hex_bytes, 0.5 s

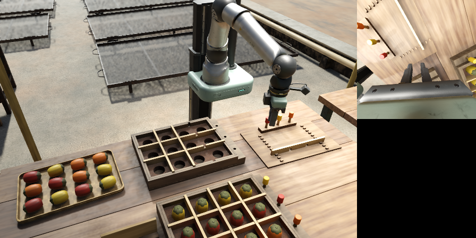R 346 648 869, 0 100 0, -12 0 -99, 21. Base. Camera 802, -1 59 81, 100 1 0

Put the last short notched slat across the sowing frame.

D5872F93380580A3B7CEF800800800
